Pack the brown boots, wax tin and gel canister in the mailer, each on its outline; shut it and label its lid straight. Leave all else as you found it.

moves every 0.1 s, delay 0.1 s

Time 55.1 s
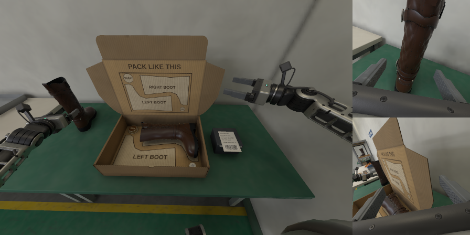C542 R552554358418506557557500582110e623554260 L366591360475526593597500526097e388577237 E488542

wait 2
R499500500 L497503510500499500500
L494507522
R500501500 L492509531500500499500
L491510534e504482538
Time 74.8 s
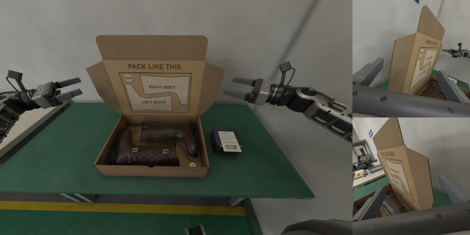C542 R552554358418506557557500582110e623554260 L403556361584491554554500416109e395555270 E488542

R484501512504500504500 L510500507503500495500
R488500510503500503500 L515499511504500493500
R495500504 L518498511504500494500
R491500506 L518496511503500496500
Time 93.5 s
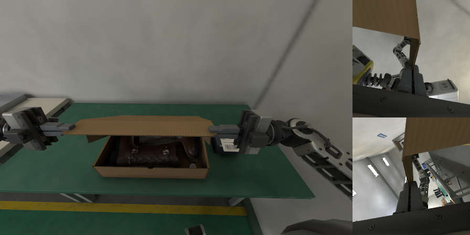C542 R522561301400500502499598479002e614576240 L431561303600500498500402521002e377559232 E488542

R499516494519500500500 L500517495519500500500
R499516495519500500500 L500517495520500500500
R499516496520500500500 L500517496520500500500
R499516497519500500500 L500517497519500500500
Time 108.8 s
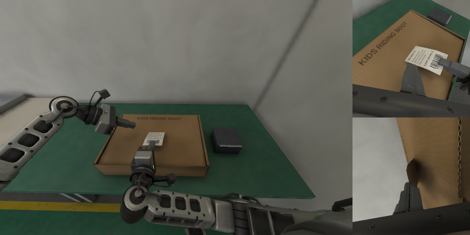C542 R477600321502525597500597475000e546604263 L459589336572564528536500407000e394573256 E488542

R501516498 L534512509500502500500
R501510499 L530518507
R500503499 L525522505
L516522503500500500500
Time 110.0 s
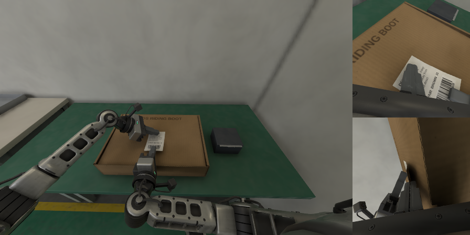C542 R477606321502525597500597475000e547604262 L479607341573564525533501405000e407580263 E488542

R500496499
R500498499500500500500 L499505499
R500498498
R502496491e502499503
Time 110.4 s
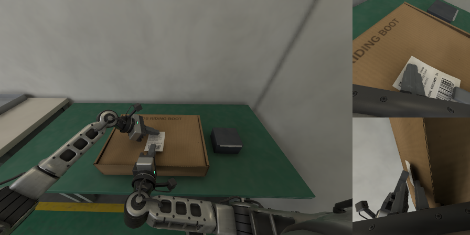C542 R477605320502524597500597476014e547604262 L479607341573564525533501405000e407580263 E488542

R506492483e505499501
R517487485500502500500e510501498
R528484493500505500520e514502498 L499505498
R536483507500510500500e513501499 L499505491
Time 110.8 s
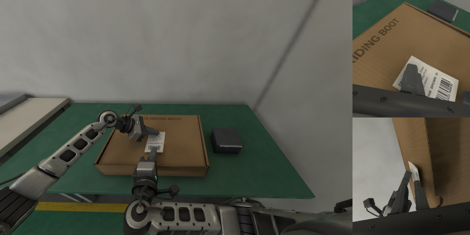C542 R482600314503524597499597476014e551605262 L479607341573564525533501405000e407580263 E488542

R541483517500514500530e509501495 L499506484
R541484522500516500500e505502492 L499506480
R541485524500516500508e500503489 L499506479
R539486524500515500500e496502490 L499506480
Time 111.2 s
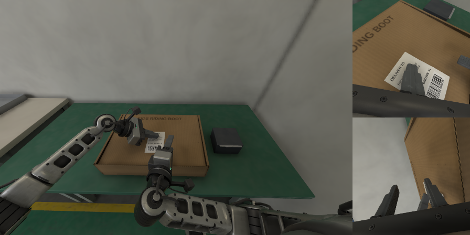C542 R500593322523524594494597476060e554605259 L479607334573564526533501406000e403582257 E488542

R536487523500514500500e494501493 L499506479
R528489518500512500500e493500497 L499506479
R519493513500508500500e493500497 L499506479
R509496507e496501497 L499506480
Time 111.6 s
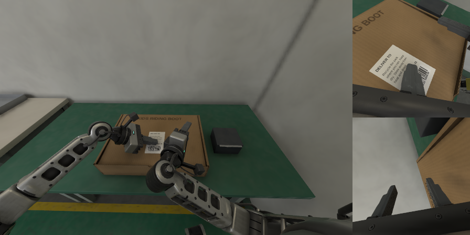C542 R513588330539525589490597477060e552606257 L479607327573564526533501406000e400582253 E488542

R502499502500501499500 L499506483
L499505489
hold
hold
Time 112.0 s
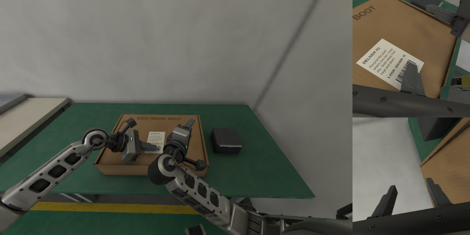C542 R515587331543525587490597478060e551606256 L478607320573564526533501406000e397582248 E488542

hold
L497495499
L493484499
L485472499
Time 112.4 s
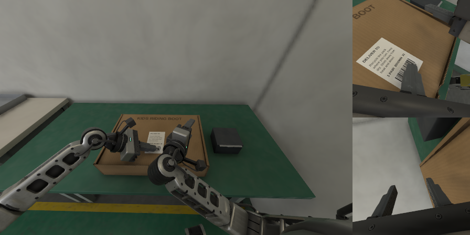C542 R515587331542525587490597478060e551606256 L477604320572564525533500405000e396581248 E488542

L475468498500499500500
L467471498500496500500
L462475499500493500540
L460479498500493500540e481485479
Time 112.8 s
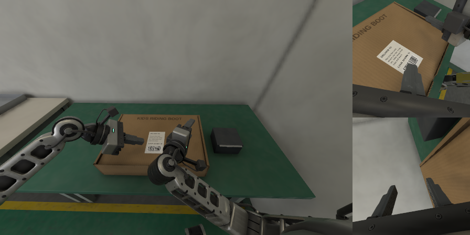C542 R515587331542525587490597478060e551606256 L464592319571565529538500408000e388573243 E488542

L458482498500493500540
L457485498500492500532
L457487498500492500500
L458488498500493500500
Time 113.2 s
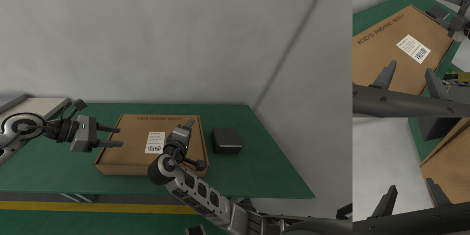C542 R515587331542525587490597478060e551606256 L445585318567565537549500413059e380566233 E488542

L460490498500494500500
L469493498500495500500
L479496499500496500500
L489498500
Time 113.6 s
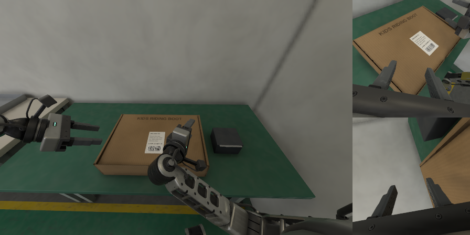C542 R515587331542525587490597478060e551606256 L431581317564564543555500417059e376560226 E488542

hold
hold
hold
R508495503
R517489506
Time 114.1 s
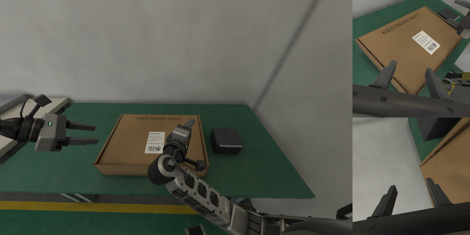C542 R516587332542525587490597478060e551606256 L430581317563564543556500417059e376559225 E488542

R526486509
R531485512
R535485514
R536486515
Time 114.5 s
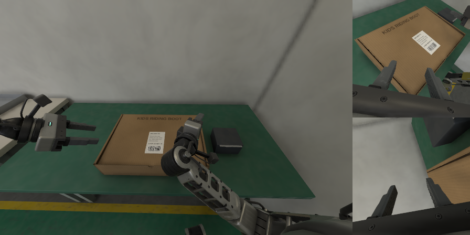C542 R526582335542525587489597478060e557605258 L430581317563564543556500417059e376559226 E488542

R535488514
R533489513e525495506
R526492510e520495505
R517495507e513497503
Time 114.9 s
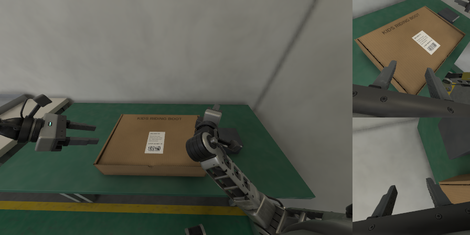C542 R543576342542525587490597478060e569603261 L430581317563564543556500417059e376559226 E488542

R508498503
hold
L500500500
hold
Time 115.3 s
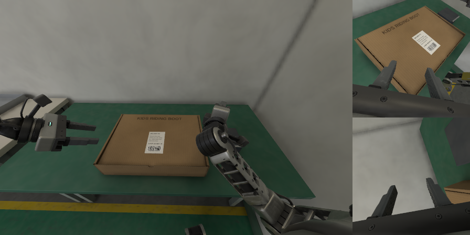C542 R546575343542525587490597478060e571603261 L430581317563564543556500417059e376559226 E488542

hold
hold
hold
hold
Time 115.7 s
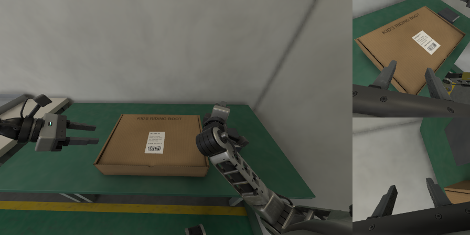C542 R546575343542525587490597478060e571603261 L430581317563564543556500417059e376559226 E488542

hold
hold
hold
hold
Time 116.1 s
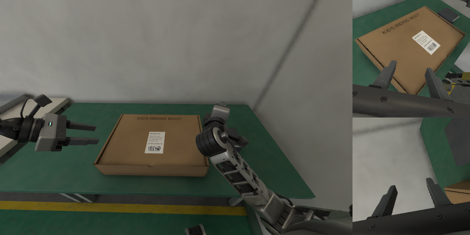C542 R546575343542525587490597478060e571603261 L430581317563564543556500417059e376559226 E488542

done
